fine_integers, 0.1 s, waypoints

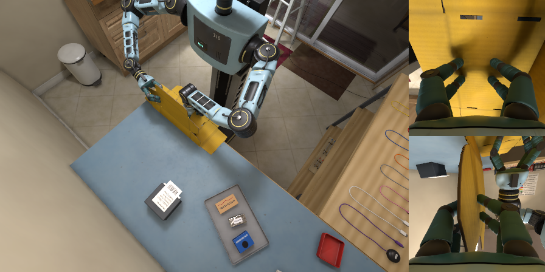R 389 -80 160, 13 98 -15, -98 15 10, 0, tips 18 -6 130, 19 6 130, -19 10 130, -19 -2 130. L 299 44 19, -5 0 -100, 100 2 -5, 44, tips 19 30 131, 19 -30 131, -19 -30 131, -19 29 131. Base. Camera 656 412 963, -31 -23 -93, -66 75 3
38936,-8006,16031,-11494,14637,11137,0,1769,-628,13016,1857,595,12961,-1857,1009,13011,-1857,-213,13021,29869,4441,1881,-21813,-22148,498,4386,1862,2987,13105,1857,-3019,13128,-1857,-3033,13103,-1857,2904,13098,0,0,0

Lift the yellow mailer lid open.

43524,-7964,15248,-10518,16618,12877,91,1858,2052,11204,1857,-2905,10061,-1857,-2831,10070,-1857,3380,9858,29782,4585,980,-21624,-22080,784,4425,1868,3066,13214,1857,-3138,13161,-1857,-2956,13163,-1857,3240,13273,69,74,1
